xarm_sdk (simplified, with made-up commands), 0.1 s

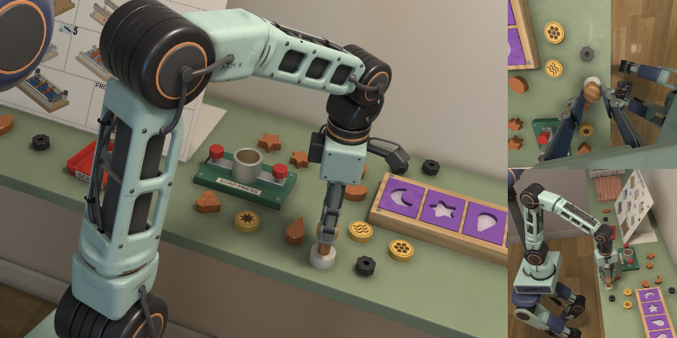R 413 -125 1013, 0 0 -100, -93 -38 0, 34. Camera -412 -400 1794, 70 36 -62, 51 -85 9
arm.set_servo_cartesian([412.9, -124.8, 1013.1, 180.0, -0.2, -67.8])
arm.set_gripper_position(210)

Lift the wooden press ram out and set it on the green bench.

arm.set_servo_cartesian([413.1, -124.9, 1013.2, 180.0, -0.2, -67.8])
arm.set_gripper_position(285)
